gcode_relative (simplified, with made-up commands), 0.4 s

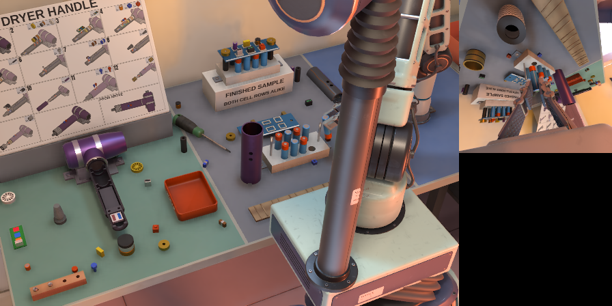R 362 -131 126, 35 58 -73, -86 52 0, 16. Base. Camera -633 562 1125, 67 -29 -68, -39 -92 0

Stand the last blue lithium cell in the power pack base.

G91 G1 X5.2 Y21.8 Z-25.6 A9.4 B-5.4 C-8.0 S0.0
